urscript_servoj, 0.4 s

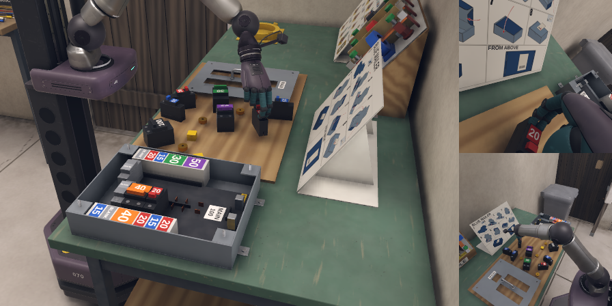R joints -16 43 -28 83 -19 38 71, 652 -109 94, 0 1 -100, 51 -86 -1, 36, tips 15 21 124, 23 72 125, 7 72 125, -10 41 58, -21 40 52. Torso joints 669. Base. Camera 850 -1158 672, -22 80 -56, 96 27 1
servoj([-0.2789, 0.7511, -0.4904, 1.4457, -0.3251, 0.6626, 1.2345])
rq_move(159)
set_thumb([0.015, 0.021, 0.124])
set_index([0.023, 0.072, 0.125])
set_middle([0.007, 0.072, 0.125])
set_ring([-0.010, 0.041, 0.058])
set_little([-0.021, 0.040, 0.052])
set_torso([0.669])
set_base([0.000, 0.000, 0.0000])

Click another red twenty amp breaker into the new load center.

servoj([-0.2718, 0.6511, -0.4839, 1.3824, -0.3167, 0.8048, 1.1533])
rq_move(199)
set_thumb([0.017, 0.049, 0.116])
set_index([0.022, 0.057, 0.121])
set_middle([0.006, 0.060, 0.121])
set_ring([-0.011, 0.042, 0.056])
set_little([-0.021, 0.041, 0.051])
